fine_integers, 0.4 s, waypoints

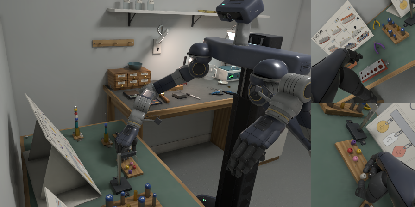R 537 -38 8, 0 0 -100, 87 49 0, 10, tips 18 29 107, 17 65 108, 7 43 74, -10 40 66, -21 39 59. L 383 421 232, 0 0 -100, -100 0 0, 96, tips 15 12 123, 21 -106 124, 4 -106 125, -13 -107 122, -28 -104 102. Base. Camera 897 806 617, -46 -81 -36, -88 48 5
53690,-3809,814,15798,27116,37,1004,1779,2909,10673,1748,6489,10771,664,4338,7369,-972,4020,6596,-2113,3900,5940,38265,42120,23200,22197,-22189,-1,9600,1508,1200,12308,2108,-10566,12423,400,-10620,12530,-1252,-10691,12154,-2813,-10437,10222,0,0,0

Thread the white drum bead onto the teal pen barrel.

53712,-3833,802,15917,27108,-30,187,1780,3465,10684,1818,5702,10782,663,4344,7386,-1014,3976,6643,-2088,3893,5945,38298,42073,23205,22207,-22194,-6,9600,1508,1200,12308,2108,-10565,12424,400,-10618,12530,-1252,-10691,12154,-2812,-10437,10222,7,-5,-3
